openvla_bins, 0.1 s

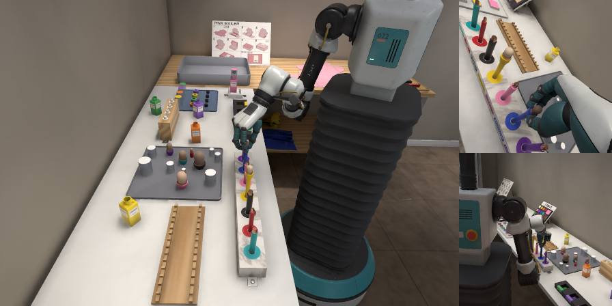R 55 -21 883, -5 84 54, -79 30 -54, 9, tips 14 35 124, 25 58 125, 6 60 125, -10 43 55, -22 42 51. Base. Camera 620, 3 -82 -57

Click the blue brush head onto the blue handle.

128 130 130 128 128 128 0 128 128 128 128 128 128 128 128 128 128 128 128 128 128 128 128 128 128
